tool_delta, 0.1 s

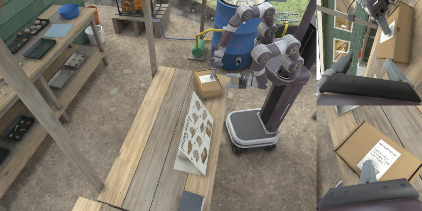R 315 1197 1275, -29 82 -50, -87 -1 49, 0. L 403 1122 1146, -93 14 35, 16 99 3, 94. Base. Camera 1288, -6 76 65, 100 8 0

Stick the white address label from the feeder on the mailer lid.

R502502493500499500500 L499501501500500500500 B500500500
